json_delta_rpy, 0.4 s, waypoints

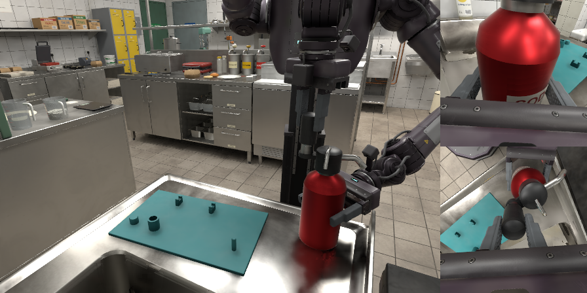R 497 -23 1134, 0 -1 -100, 66 75 0, 32. L 511 12 946, 63 -75 -17, -77 -64 0, 84. Base. Camera 1043 -62 1299, -89 -24 -38, -25 97 -3

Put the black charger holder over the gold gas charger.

{"right": {"position": {"x": 0.2, "y": -0.2, "z": -3.8}, "rotation": {"roll": 0.3, "pitch": -0.1, "yaw": -25.9}, "grip": 0.18}, "left": {"position": {"x": -0.2, "y": -0.3, "z": 0.5}, "rotation": {"roll": 0.0, "pitch": 0.2, "yaw": 0.0}, "grip": 0.55}, "base": {"forward": -0.1, "left": 0.0, "turn_left": 0.0}}
